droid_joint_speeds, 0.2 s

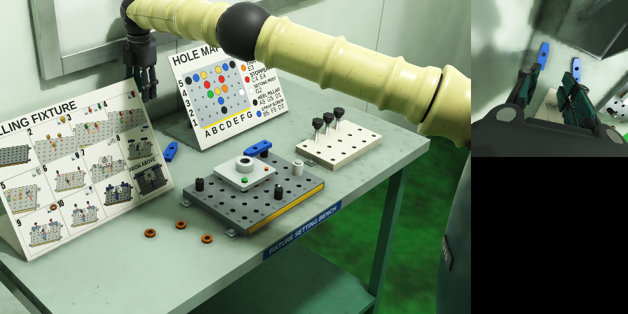R joints 103 14 -61 47 58 -76 68, 866 -738 166, 0 -1 -100, -86 51 0, 42. Torso joints 700. Camera 488 776 913, 6 -85 -53, -100 -9 3

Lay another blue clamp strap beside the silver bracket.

[-0.24, 0.01, 0.03, -0.02, 0.18, 0.19, -0.04, 0.63, -0.004]
